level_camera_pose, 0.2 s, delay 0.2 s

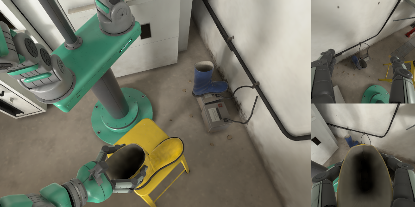R -105 515 87, 60 60 53, 66 0 -75, 68, tips 0 -42 145, 12 41 147, -12 45 146. L 181 478 858, 64 67 -36, -38 -13 -92, 126, tips 0 75 145, 12 -74 147, -12 -74 147. Camera 1508, -7 89 44, 100 7 0
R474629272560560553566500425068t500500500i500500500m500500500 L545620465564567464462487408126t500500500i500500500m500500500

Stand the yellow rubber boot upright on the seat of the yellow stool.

R472630270560560553566500425053t500533491i500474494m500469495
